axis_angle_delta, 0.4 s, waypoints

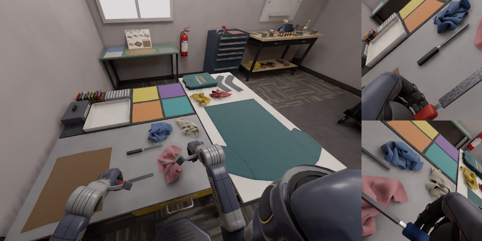R 401 -160 893, 0 0 -100, 100 1 0, 15, tips 16 30 124, 22 61 126, 5 61 125, -13 60 122, -28 57 109. L 375 200 864, 0 0 -100, -100 0 0, 16, tips 15 -30 124, 20 -61 126, 4 -61 126, -13 -60 122, -28 -57 109. Base. Head -15 45. Camera 110 -20 1479, 68 -18 -71, -26 -97 0

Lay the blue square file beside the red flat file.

right position: 0.0 -0.3 0.0; gripper: 0.0; thumb: 0.0 2.3 -0.9; index: -0.1 -1.4 -0.5; middle: -0.1 -0.5 -0.2; ring: 0.0 -0.4 -0.2; little: 0.0 0.0 0.0
left position: 0.0 -0.2 0.1; gripper: 0.0; thumb: 0.0 -2.0 -0.7; index: 0.0 1.4 -0.5; middle: 0.0 0.4 -0.2; ring: 0.1 0.4 -0.2; little: 0.0 0.0 0.0
base: 0.3 3.2 0.0
